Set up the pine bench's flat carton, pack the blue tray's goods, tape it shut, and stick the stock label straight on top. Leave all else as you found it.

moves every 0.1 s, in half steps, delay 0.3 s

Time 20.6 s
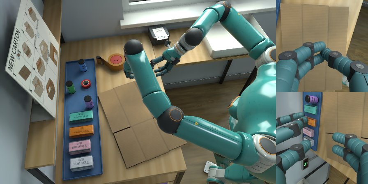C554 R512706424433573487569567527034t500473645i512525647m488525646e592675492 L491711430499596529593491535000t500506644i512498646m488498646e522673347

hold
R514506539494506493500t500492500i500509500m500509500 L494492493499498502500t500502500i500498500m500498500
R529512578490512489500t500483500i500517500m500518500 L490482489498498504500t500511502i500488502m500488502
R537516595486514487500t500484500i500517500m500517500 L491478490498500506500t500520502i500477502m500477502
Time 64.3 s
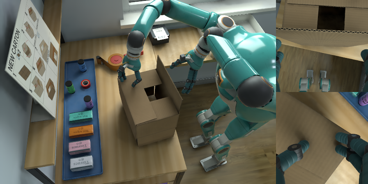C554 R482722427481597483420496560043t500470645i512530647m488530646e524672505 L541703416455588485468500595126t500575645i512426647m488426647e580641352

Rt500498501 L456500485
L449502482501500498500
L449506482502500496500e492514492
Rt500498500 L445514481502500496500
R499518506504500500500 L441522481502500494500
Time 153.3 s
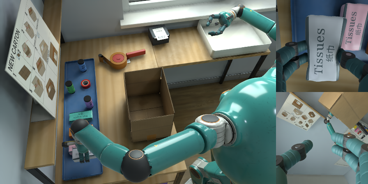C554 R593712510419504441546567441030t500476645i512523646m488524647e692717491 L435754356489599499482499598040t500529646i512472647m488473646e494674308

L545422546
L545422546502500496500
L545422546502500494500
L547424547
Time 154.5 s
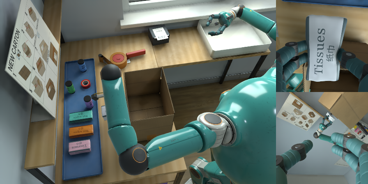C554 R593712510419504441546567441030t500476645i512523646m488524647e692717491 L475715387497600500483499598040t500530646i512472647m488473647e491673315

L590494548502500496500
L591498546502500494500
L591496546
L586496544500500496500
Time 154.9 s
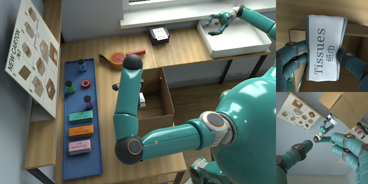C554 R593712510419504441546567441030t500476645i512523646m488524647e692717491 L495714397498600500483500598040t500530646i512472647m488473647e488672324

L553498528
hold
hold
hold
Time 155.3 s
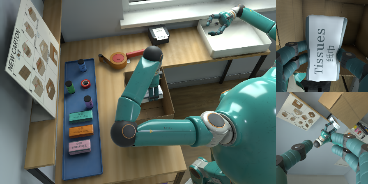C554 R593712510419504441546567441030t500476645i512523646m488524647e692717491 L511714405500600500483500599040t500530646i512472647m488473647e485672335

L500500500
hold
L500524500
L500566500502502501500e499510487
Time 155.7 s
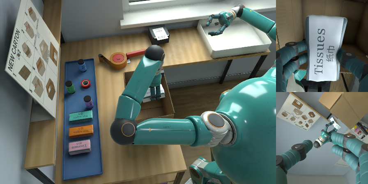C554 R593712510419504441546567441030t500476645i512523646m488524647e692717491 L512714405501600500483500598040t500530646i512472647m488473647e484672337

L500596500
L501604498
L501604498
L501604498500502500500
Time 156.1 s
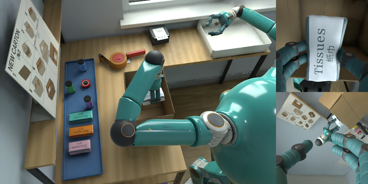C554 R593712510419504441546567441030t500476645i512523646m488524647e692717491 L512726405501600501483500599040t500530646i512472647m488473647e484675335

L501604498
L501604498e493532512
L502600501500502500500
L502596501
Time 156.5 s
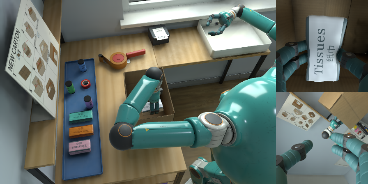C554 R593712510419504441546567441030t500476645i512523646m488524647e692717491 L512749405501600500484500599040t500530646i512472647m488473647e482682336

L501584498
L499564497502500501500
L500540500
L500516500
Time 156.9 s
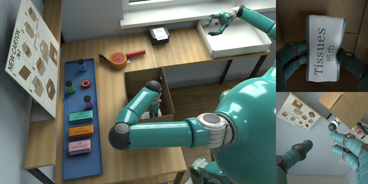C554 R593712510419504441546567441030t500476645i512523646m488524647e692717491 L512770405501600500485500599040t500530646i512472647m488473647e480691340

hold
L500500500
hold
hold
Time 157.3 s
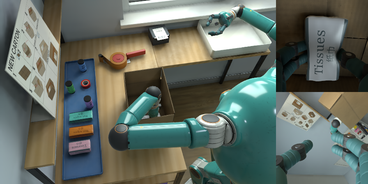C554 R593712510419504441546567441030t500476645i512523646m488524647e692717491 L512775405501600500485500599040t500530646i512472647m488473647e480694341

hold
Lt500500499i500499500m500499500
Lt500506500i500493500m500493500
Lt500513500i500486500m500486500
Lt500513500i500486500m500486500
Lt500510500m500489500
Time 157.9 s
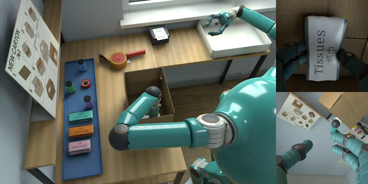C554 R593712510419504441546567441030t500476645i512523646m488524647e692717491 L512776405501600500485500599044t500532646i512470647m488470647e480694341

hold
Lm500498500
hold
hold
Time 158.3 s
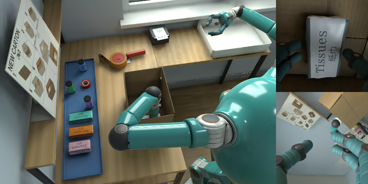C554 R593712510419504441546567441030t500476645i512523646m488524647e692717491 L512776405501600500485500599071t500545646i512457647m488457647e480694341

hold
hold
hold
L500476500
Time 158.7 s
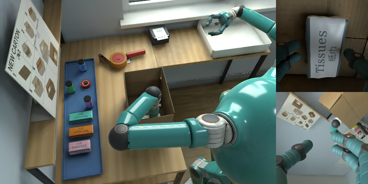C554 R593712510419504441546567441030t500476645i512523646m488524647e692717491 L512776405501600501485500599072t500545646i512457647m488456647e480694341

L500432500
L502400501
L504392500e507448483
L504394500e511450485
L504394502
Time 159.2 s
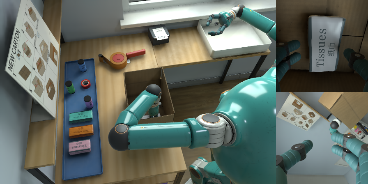C554 R593712510419504441546567441030t500476645i512523646m488524647e692717491 L512766405501600501485499599072t500545646i512457647m488456647e481688338

L504396502
L504392502
L504394502
L504392502
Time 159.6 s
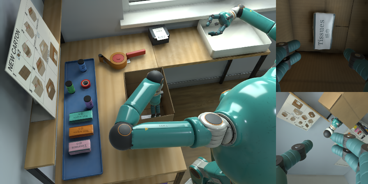C554 R593713510419504441546567441030t500476645i512523646m488524647e692717491 L513746405501600501485499599072t500545646i512457647m488456647e482680336

L504418502
L502464501
L500494500
hold
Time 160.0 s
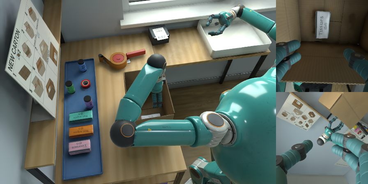C554 R593712510419504441546567441030t500476645i512523646m488524647e692717491 L514719405501600501485499599072t500545646i512457647m488456647e484673337

hold
hold
L457502488
L415502476499500502500
L398504469500498504500
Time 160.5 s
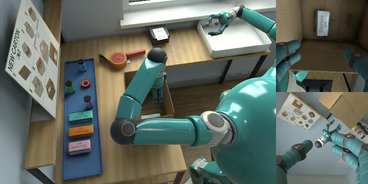C554 R593712510419504441546567441030t500476645i512523646m488524647e692717491 L514717405501600500485500599072t500545646i512457647m488456647e484673337

L398504469499500506500
L400504469
L402506470498500506500
L402514468
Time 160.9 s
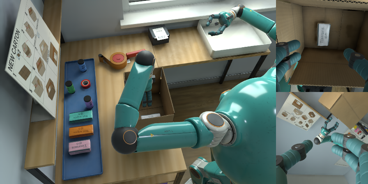C554 R593712510419504441546567441030t500476645i512523646m488524647e692717491 L497718400499600501485499599072t500545646i512457647m488456647e487674326

L406526466499500506500
L413540464499500506500
L420552463499500506500
L423560462499500506500
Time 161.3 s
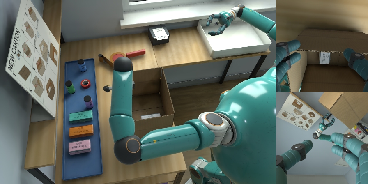C554 R593712510419504441546567441030t500476645i512523646m488524647e692717491 L478719394497600500485500599072t500545646i512457647m488456647e488674321

L425562463499500506500
L427562462
L427562462499500506500
L426562464499500506500
